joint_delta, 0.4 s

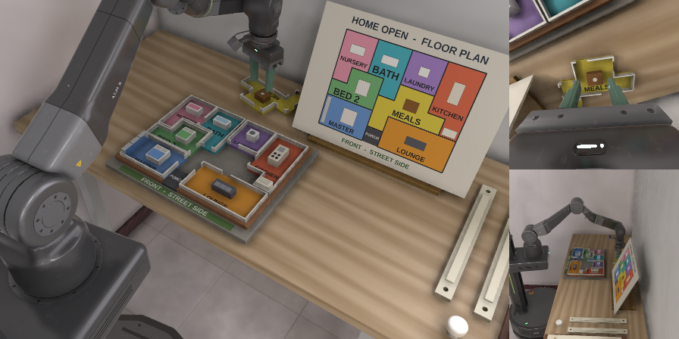R joints 5 66 45 0 69 -158, 743 -125 71, -1 0 -100, 45 89 0, 49. Torso joints 454. Base. Camera -255 -518 842, 64 26 -72, 39 -92 2

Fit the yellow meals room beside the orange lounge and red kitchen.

R501524481500495470500 B500500500
